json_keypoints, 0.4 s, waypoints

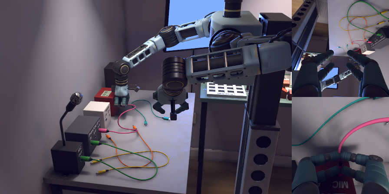R 536 -151 39, 2 0 -100, -2 100 0, 0, tips 19 -6 107, 19 6 108, -19 9 107, -19 -9 107. L 246 313 295, 11 -66 -74, 99 17 0, 31, tips 19 24 131, 19 -23 131, -19 -23 131, -19 24 131. Base. Camera 162 1184 717, 17 -90 -41, -98 -18 -2
{"right": {"points": [534.5, -151.0, 158.7, 536.6, -161.1, 38.7, 536.1, -141.1, 38.7], "thumb": [18.6, -5.8, 107.2], "index": [18.6, 6.4, 107.8], "middle": [-18.6, 8.9, 106.6], "ring": [-18.6, -9.1, 106.8]}, "left": {"points": [232.9, 392.2, 384.0, 271.4, 317.3, 294.8, 221.4, 308.9, 294.7], "thumb": [18.6, 23.5, 130.8], "index": [18.6, -23.4, 130.8], "middle": [-18.6, -23.2, 130.7], "ring": [-18.6, 23.5, 131.0]}, "base": [0.0, 0.0, 0.000]}

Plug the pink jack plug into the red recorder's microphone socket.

{"right": {"points": [542.1, -151.0, 158.3, 544.0, -161.1, 38.3, 543.5, -141.1, 38.3], "thumb": [18.6, 3.7, 99.2], "index": [18.6, -9.4, 92.7], "middle": [-18.6, -5.4, 94.5], "ring": [-18.6, 5.9, 94.4]}, "left": {"points": [232.5, 392.5, 384.0, 271.0, 317.6, 294.8, 221.0, 309.2, 294.7], "thumb": [18.5, 23.5, 130.8], "index": [18.6, -24.2, 130.7], "middle": [-18.6, -24.0, 130.7], "ring": [-18.6, 24.3, 130.7]}, "base": [0.1, 0.1, 0.000]}
